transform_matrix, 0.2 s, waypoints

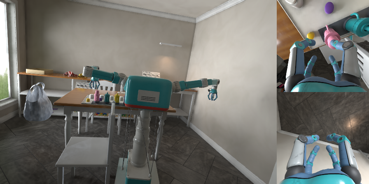R 305 -803 193, -1 1 -100, 95 -32 -1, 31, tips 0 -22 123, 22 0 123, 0 22 123, -22 0 123. L 267 588 186, 1 0 -100, 50 -86 1, 55, tips 0 34 123, 34 0 123, 0 -34 123, -34 0 124. Base. Camera -1401 133 509, 98 -3 -19, -1 -99 12
right matrix: 0.321 0.947 -0.009 0.305 0.947 -0.321 0.009 -0.803 0.005 -0.012 -1.000 0.193; gripper: 0.031; thumb: 0.000 -0.022 0.123; index: 0.022 0.000 0.123; middle: 0.000 0.022 0.123; ring: -0.022 0.000 0.123
left matrix: 0.865 0.502 0.007 0.267 0.502 -0.865 -0.004 0.588 0.004 0.007 -1.000 0.186; gripper: 0.055; thumb: 0.000 0.034 0.123; index: 0.034 0.000 0.123; middle: 0.000 -0.034 0.123; ring: -0.034 0.000 0.124
base: 0.000 0.000 0.000

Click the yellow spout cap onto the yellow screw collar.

right matrix: 0.321 0.947 -0.009 0.306 0.947 -0.321 0.008 -0.802 0.005 -0.011 -1.000 0.193
left matrix: 0.937 0.348 0.008 0.272 0.348 -0.937 -0.001 0.635 0.007 0.004 -1.000 0.163; gripper: 0.056
